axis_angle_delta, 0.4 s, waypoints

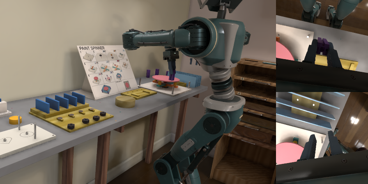R 285 -380 179, 0 0 -100, -87 -50 0, 29. L 253 -4 153, -24 0 -97, 0 100 0, 23. Base. Camera -394 1291 389, 54 -80 -25, -81 -58 10

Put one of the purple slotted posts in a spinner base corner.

left position: 0.0 0.0 0.0; gripper: 1.2
base: 0.0 -3.3 0.0
